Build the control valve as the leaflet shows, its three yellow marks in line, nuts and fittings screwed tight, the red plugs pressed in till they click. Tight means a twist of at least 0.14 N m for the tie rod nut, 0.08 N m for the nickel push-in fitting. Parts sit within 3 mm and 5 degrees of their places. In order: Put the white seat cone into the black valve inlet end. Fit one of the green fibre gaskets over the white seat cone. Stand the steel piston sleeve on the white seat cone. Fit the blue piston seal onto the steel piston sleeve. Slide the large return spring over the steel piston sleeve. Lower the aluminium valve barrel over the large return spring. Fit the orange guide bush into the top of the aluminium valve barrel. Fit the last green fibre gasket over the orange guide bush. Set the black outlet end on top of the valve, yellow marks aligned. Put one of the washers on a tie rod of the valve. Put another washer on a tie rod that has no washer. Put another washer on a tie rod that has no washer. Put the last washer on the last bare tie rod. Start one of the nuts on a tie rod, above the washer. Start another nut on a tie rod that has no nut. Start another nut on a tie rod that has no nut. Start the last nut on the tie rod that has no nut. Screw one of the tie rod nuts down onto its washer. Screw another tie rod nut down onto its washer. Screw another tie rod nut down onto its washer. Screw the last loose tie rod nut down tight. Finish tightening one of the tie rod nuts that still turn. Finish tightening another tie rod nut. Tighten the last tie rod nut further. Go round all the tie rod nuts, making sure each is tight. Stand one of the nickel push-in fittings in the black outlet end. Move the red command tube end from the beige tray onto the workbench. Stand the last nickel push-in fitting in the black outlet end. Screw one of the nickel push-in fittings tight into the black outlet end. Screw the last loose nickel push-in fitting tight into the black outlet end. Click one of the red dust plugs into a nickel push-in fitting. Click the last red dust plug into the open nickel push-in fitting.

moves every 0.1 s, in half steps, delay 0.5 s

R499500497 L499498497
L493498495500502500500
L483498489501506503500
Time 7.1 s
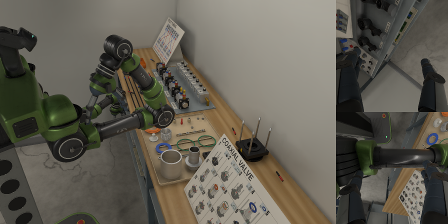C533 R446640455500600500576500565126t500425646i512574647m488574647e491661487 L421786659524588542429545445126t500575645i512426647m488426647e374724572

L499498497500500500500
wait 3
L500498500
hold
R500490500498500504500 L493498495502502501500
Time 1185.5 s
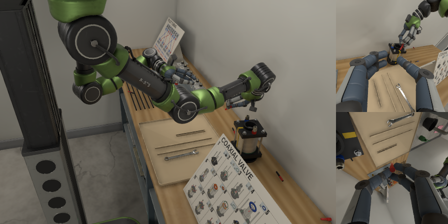C533 R571666510447577537415455471000t500491644i512512647m488501644e509623443 L526650539592533478481486403019t500519645i512482647m488482647e413650514

R539522516476490460500 L421496572493454525500
R523530508487494476500 L430496558494460521500
R510528501 L444494544495468515500
R503520499 L460496528496478511500
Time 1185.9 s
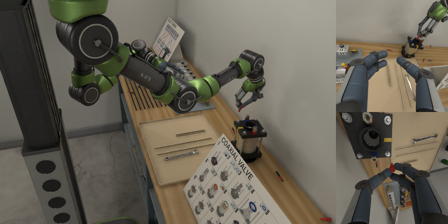C533 R584667513479597512405483474000t500491644i512512647m488501644e508620452 L514651556586550500510482402019t500519645i512482647m488482647e411649509

L476496515
R497504497501500498500
hold
hold
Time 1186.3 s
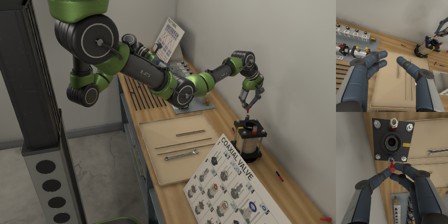C533 R591670516499600499405499469000t500491644i512512647m488501644e506618457 L502651568577562517535482408019t500519645i512482647m488482647e411649505

hold
hold
hold
hold
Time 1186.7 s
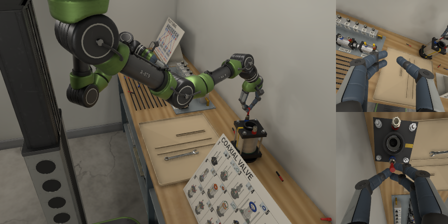C533 R591672516501600498405500469000t500491644i512512647m488501644e506618457 L498651571573565521542482411019t500519645i512482647m488482647e411649504

hold
hold
R499498497
R499498496 L497498497
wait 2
R499498496499500502500
R499500496499500504500
R499500496498500506500
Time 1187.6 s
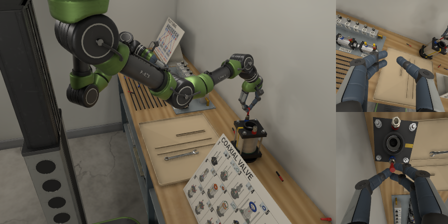C533 R591672516501600499405501469000t500491644i512512647m488501644e506618457 L498651571573565521542482411019t500519645i512482647m488482647e411649504

R499502496498500506500
R501502498498500506500
R499504497
R499506497
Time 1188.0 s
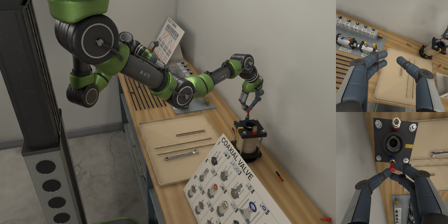C533 R591672516501600498405500469000t500491644i512512647m488501644e506618457 L498651571573565521542482411019t500519645i512482647m488482647e411649504

R497508497
R499510497
R499510497
hold
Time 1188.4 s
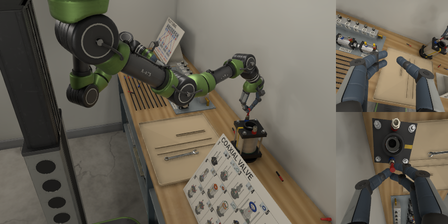C533 R592672515498600497405497469000t500491644i512512647m488501644e508616458 L498651571573565521542482411019t500519645i512482647m488482647e411649504

R499504497
hold
hold
Rt500509496i500485493m500496498
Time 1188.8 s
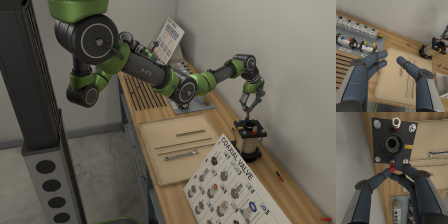C533 R592673515497600497405496469000t500491644i512512647m488501644e508615458 L498651571573565521542482411019t500519645i512482647m488482647e411649504

Rt500517491i500479489m500490495
Rt500523487i500474486m500486492
R497502497
R499504497t500521488
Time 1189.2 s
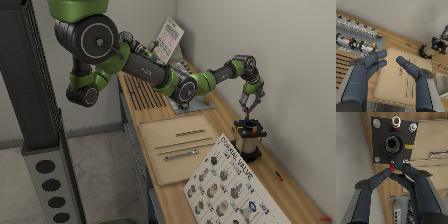C533 R592674515497600497405496469000t500491644i512512647m488501644e508615458 L498651571573565521542482411019t500519645i512482647m488482647e411649504

R499508497
R499512497
R499516497t500520489i500473486
R499518497
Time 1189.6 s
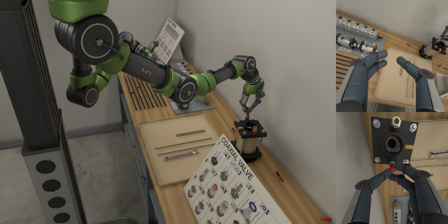C533 R592675515497600497405496469000t500493643i512512646m488498642e508615458 L498651571573565521542482411019t500519645i512482647m488482647e411649504

R497520497
R497522497
R497522497
R499522497
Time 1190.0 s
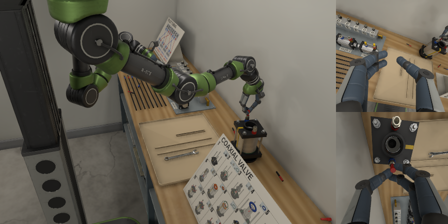C533 R592675515497600497405497469000t500493643i512512646m488498642e508615458 L498651571573565521542482411019t500519645i512482647m488482647e411649504

hold
hold
hold
hold
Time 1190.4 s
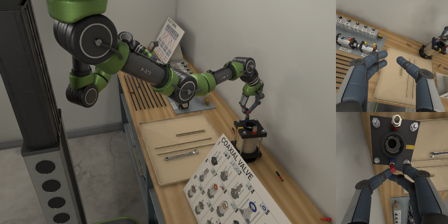C533 R592676515497600497405497469000t500493643i512512646m488498642e509615459 L498651571573565521542482411019t500519645i512482647m488482647e411649504

hold
R501500498500500500500
hold
hold
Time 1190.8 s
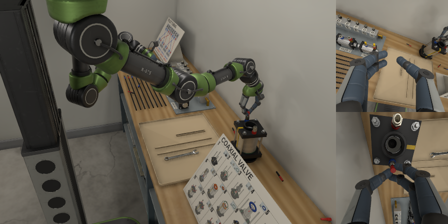C533 R592677516498600497405497469000t500493643i512512646m488498642e509614459 L498651571573565521542482411019t500519645i512482647m488482647e411649504

Rt500519490i500472485
R499500497
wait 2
R499500497500500500500t500519490m500490494
R499498497t500518490m500491494
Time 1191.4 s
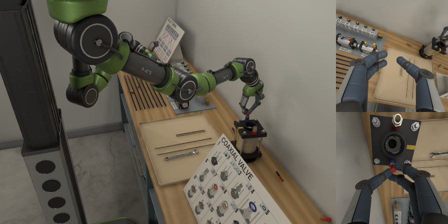C533 R592677516497600496405496469000t500493643i512512646m488498642e509614459 L498651571573565521542482411019t500519645i512482647m488482647e411649504

Rm500490494
Rm500491494
hold
Rt500514492i500477488m500493495
Rt500504497i500491496m500499498
Rt500497500i500501500m500503500
Rt500496500i500502500m500504501
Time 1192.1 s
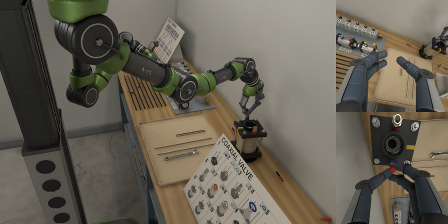C533 R592677516497600496405496469000t500493643i512512646m488497642e509614459 L498651571573565521542482411019t500519645i512482647m488482647e411649504

Rt500495500i500503500m500505501
Rt500495500i500504500m500506501
Rt500491501i500508500m500515503
Rt500492502i500508500m500516504
Ri500503500m500513503
Rt500497501m500508502
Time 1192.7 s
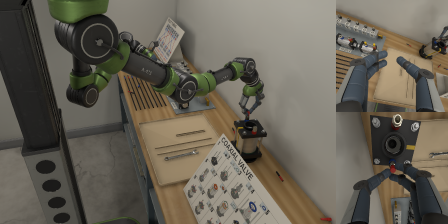C533 R592677515497600496405496469001t500489643i512514647m488501642e509614459 L498651571573565521542482411019t500519645i512482647m488482647e411649504

Ri500498500
R497502497
R497504497502500501500
R495492496
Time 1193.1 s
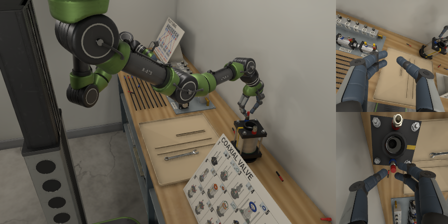C533 R592677516497600496405496469021t500481644i512522646m488515645e509614459 L498651571573565521542482411019t500519645i512482647m488482647e411649504

R495474496
R497462497
R497462497
R497472497
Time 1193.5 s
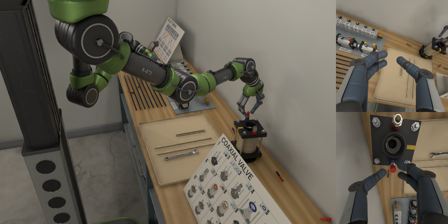C533 R592677516497600496405496469024t500479645i512520646m488520646e509615459 L498651571573565521542482411019t500519645i512482647m488482647e411649504

hold
R499492497
hold
hold
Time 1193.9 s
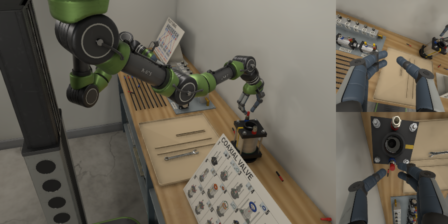C533 R592674515497600497405496469024t500479645i512520646m488520646e508615458 L498651571573565521542482411019t500519645i512482647m488482647e411649504

hold
Rt500498501i500502501m500502501
Rt500486504i500514504m500514504
Rt500470505i500528504m500533505
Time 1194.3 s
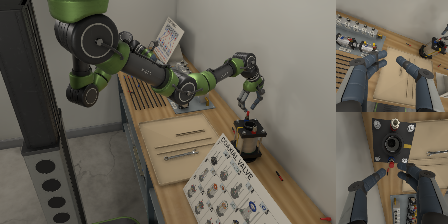C533 R592672515497600497405496469024t500479645i512520646m488520646e508615458 L498651571573565521542482411019t500519645i512482647m488482647e411649504

Rt500458501i500544500m500541501
Rt500461497i500541496m500540496
Rt500473496i500528496m500527495
Rt500486497i500514497
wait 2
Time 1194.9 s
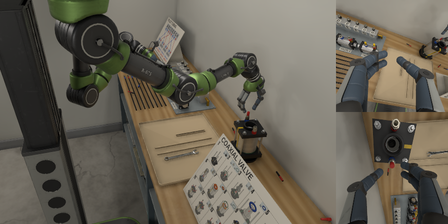C533 R592671515497600497405496469049t500466649i512532650m488533650e508615458 L498651571573565521542482411019t500519645i512482647m488482647e411649504

R497490497t500507500i500493500m500493500
R498480495t500512500i500488500m500488500
R502466484501504498500
R508458467501512498500t500509499i500490499m500490499
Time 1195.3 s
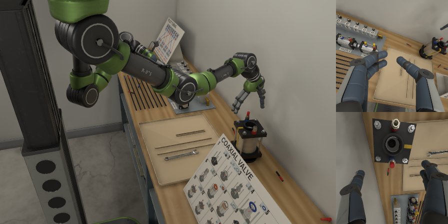C533 R592672515497600497405496469126t500427646i512573647m488573647e508615458 L498651571573565521542482411019t500519645i512482647m488482647e411649504

R519460437501524496500t500510499i500489499m500490499
R527470408502536494500t500510500i500489500m500489500 L499498496
R536480381502544494500t500511500i500488500m500488500
R539488367503550492500t500512499i500487497m500488498
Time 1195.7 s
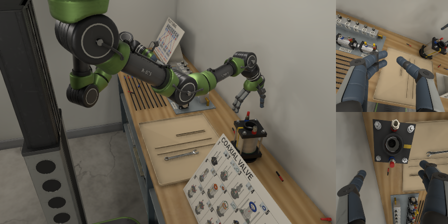C533 R592671515497600497405496469119t500432647i512567647m488567647e508615458 L498651571573565521542482411019t500519645i512482647m488482647e411649504

R542492360503552492500t500511496i500488494m500488494
R542494358503554492500t500512490i500487487m500487488
R542492358503554492500t500513485i500488487m500488486
R542492358502554494500t500511488i500489491m500489490
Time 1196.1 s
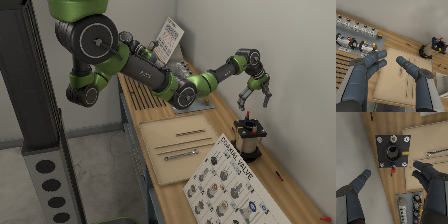C533 R595665506499600498402499482090t500445646i512553647m488553647e508618455 L498651571573565521542482411019t500519645i512482647m488482647e411649504

R542492360505554493500t500511493i500490496m500490495
R542494358504554495500t500510497i500491498m500490498
R542494358505554493500t500510499i500494499m500494499
R542494360505554493500t500506499i500494499m500495499
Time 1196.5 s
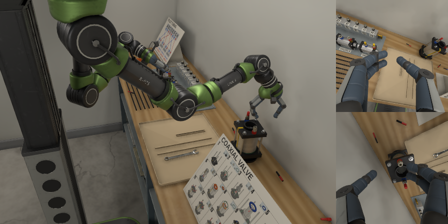C533 R602663485502600500400502509058t500460640i512536638m488536638e508623446 L498651570573565521542482411019t500519645i512482647m488482647e411649504

R541494362505552493500t500505500i500495500m500495500
R538494369506548496500t500504498i500496499m500496499
R530494392506540496500t500502500i500498500m500498500
R523494419503530497500t500505498i500496499m500497499
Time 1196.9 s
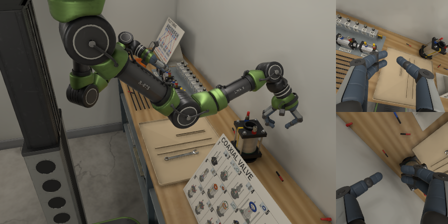C533 R609663464506600501407505537033t500474630i512524631m488524631e510625438 L498651571573565521542482411019t500519645i512482647m488482647e411649504

R513496452t500509495i500493497m500494497
R504498476501510498500t500501500i500499500m500499500
R499498491t500497502i500502501m500501501
hold
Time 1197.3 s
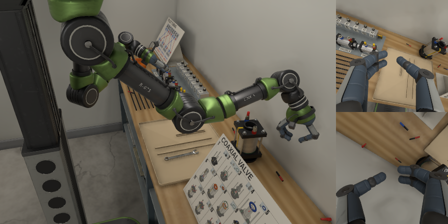C533 R615662443509600503421505561021t500480629i512519630m488519630e514624431 L498651570573565521542482411019t500519645i512482647m488482647e411649504

Rt500497502
hold
hold
hold
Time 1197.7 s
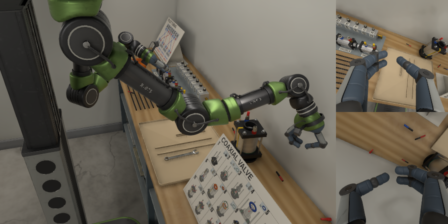C533 R618662435510599503428506569013t500485627i512515629m488516629e516622427 L498651570573565521542482411019t500519645i512482647m488482647e411649504

R497498501
hold
R497498503
R497498501
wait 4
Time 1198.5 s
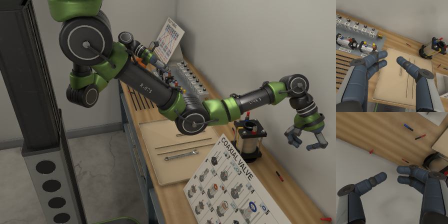C533 R618662435511599503428506570019t500481630i512517630m488518630e516622427 L498651570573565521542482411019t500519645i512482647m488482647e411649504

R497498497 B500499501
R498498495 B499499502
R498498493500502500500 B499499503
R497498490 B499499504
R497498490 B499498505
R499498487500504500500 B498497505
R497500484 B498497506
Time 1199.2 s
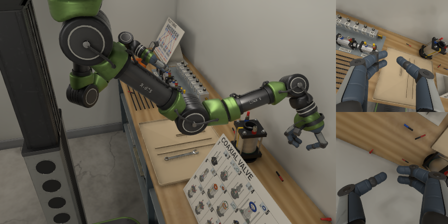C533 R618662435511599503428506569019t500481630i512517630m488518630e516622427 L498651570573565521542482411019t500519645i512482647m488482647e411649504

R496498482500504500500 B498497507
R497498480500504500500 B497496508
R497498480500504500500 B497496509
R496498477500506500500 B497495510
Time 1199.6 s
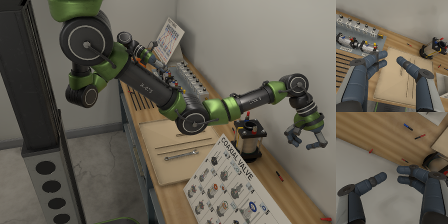C533 R618662436511599503428506569019t500481630i512517630m488518630e516622427 L497651571573565522543482411019t500519645i512482647m488482647e410649503

R496498477 B497495510
R497500475500506500500 B496495511
R499498471500506500500 B496495511
R497498471500508500500 B496494512
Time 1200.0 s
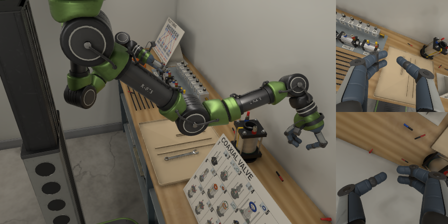C533 R618662436511599503428506569019t500481630i512517630m488518630e516623427 L494651571572565524545482412019t500519645i512482647m488482647e409649501

R497496468500508500500 B496494513
R498498466500508500500 B496493514
R496498465500508500500 B496493515
R497498463500508500500 B495493516
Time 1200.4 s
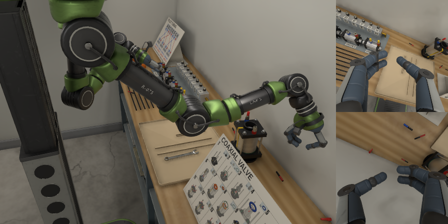C533 R618662436510599503428506569019t500481630i512517630m488518630e516623426 L490651571572565526547482414019t500519645i512482647m488482647e407649499

R497498461500508500500 B495493516
R497498461500508500500 B495492517
R496498460500508500500 B495491517
R498500458500510500500 B494491518
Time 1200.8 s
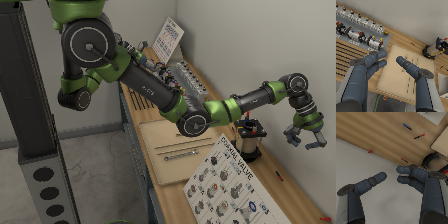C533 R618662436510599503428505569019t500481630i512517630m488518630e517623425 L485651570571565528550482416019t500519645i512482647m488482647e404649495

R497500455500510500500 B494491519
R496498454500510500500 B494491520
R495498453498510499500 B494491520
R497498451498512499500 B494491520
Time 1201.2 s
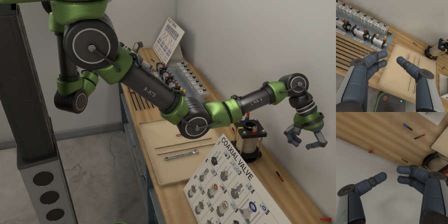C533 R618661436510599503428505569019t500481630i512517630m488518630e517624424 L479651570569565532554482418019t500519645i512482647m488482647e402649491

R497498451500512500500 B493490520
R497498450500512500500 B493490521
R497498447500512500500 B493490522
R497498444500512500500 B493490523
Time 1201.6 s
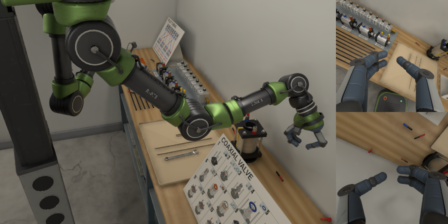C533 R618662436510599503427505569019t500481630i512517630m488518630e518625423 L471651569567565536559482421019t500519645i512482647m488482647e399649486

R497498446500512500500 B493489523
R496498445500512500500 B493489523
R495498444500512500500 B493489523
R498498442500514500500 B493489524
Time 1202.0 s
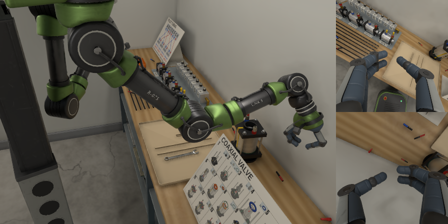C533 R618662437510599503428506569019t500481630i512517630m488518630e518625422 L464651568566565539563482424019t500519645i512482647m488482647e396649480

R497498441500514500500 B492488525
R497498442500514500500 B492488525
R496498441500514500500 B492488525
R496498439499514499500 B493488525
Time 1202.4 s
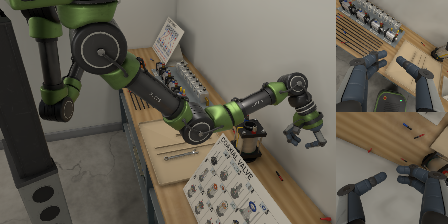C533 R618662437510599503427505569019t500481630i512517630m488518630e519627420 L455651565562565544568482429019t500519645i512482647m488482647e393649474

R497498439499514499500 B492488526
R497500438500514500500 B492488526
R497498439500514500500 B492488526
R496496438500514500500 B492488526
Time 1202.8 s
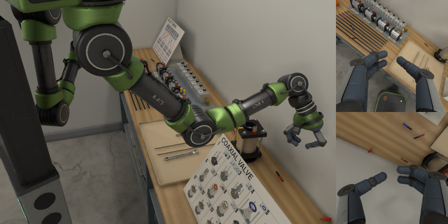C533 R618662437510599503427505569019t500481630i512517630m488518630e520628419 L445651562559565548573482434019t500519645i512482647m488482647e391649467

R496498439500514500500 B492487526
R496498437500514500500 B492487526
R496498436500514500500 B492487526
R497500436498514501500 B492488527
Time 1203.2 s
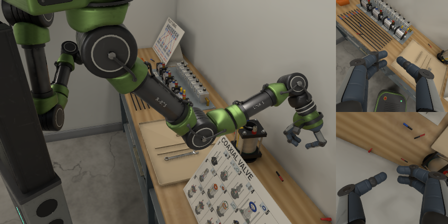C533 R618662437511599503427506569019t500481630i512517630m488518630e521629418 L436651558555565552578482440019t500519645i512482647m488482647e389649459

R495498435498514501500 B492488527
R496498438500514500500 B492488527
R496498436500516500500 B492487526
R496498437500516500500 B492487526
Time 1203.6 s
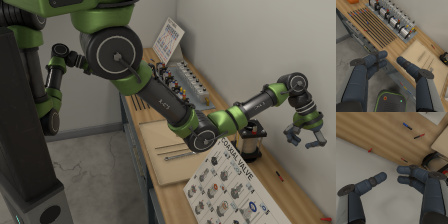C533 R618661437511599503427506569019t500481630i512517630m488518630e522630416 L427651554551565556582482446019t500519645i512482647m488482647e387649451

R498498435500516500500 B491487526
R497498436500514500500 B491488526
R496498435500514500500 B492488526
R494496439499514498500 B493488526
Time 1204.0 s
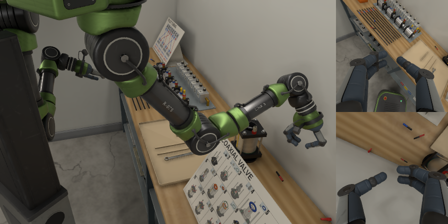C533 R618662437510599503427505568019t500481630i512517630m488518630e523632415 L418651548547565560586482452019t500519645i512482647m488482647e386649443

R494498439499514498500 B492488526
R496500441498514501500 B492488526
R496498439500514500500 B492488526
R497498437500514500500 B492488525
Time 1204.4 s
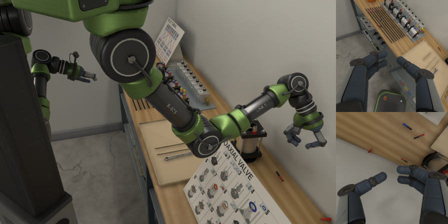C533 R618662437510599503428505569019t500481630i512517630m488518630e524633413 L410651542542565564589482459019t500519645i512482647m488482647e386649435

R496498438500514500500 B492488525
R497498438500514500500 B493488524
R497498441500512500500 B493488524
R497498443500512500500 B493489524
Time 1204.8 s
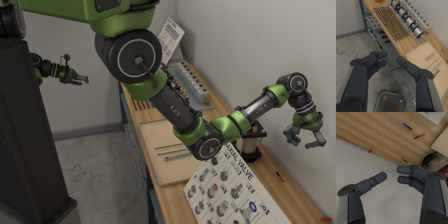C533 R618662437511599503428506569019t500481630i512517630m488518630e525635412 L402651536537565567592482466019t500519645i512482647m488482647e386649427

R496498444500512500500 B492489524
R495498444498514501500 B493489523
R496498444498514501500 B493489522
R498498446500512500500 B493490522
